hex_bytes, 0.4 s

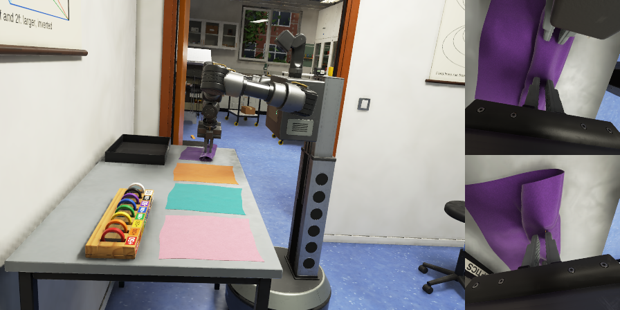R -85 424 1829, 2 97 -22, 100 -1 6, 12. L -81 426 1743, -1 97 22, 100 0 6, 13. Base. Camera 464, 2 25 97, 100 -9 0

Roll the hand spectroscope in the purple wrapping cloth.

7D983C76782F7F385FEA381D82F7697DE7FE866E97800800800
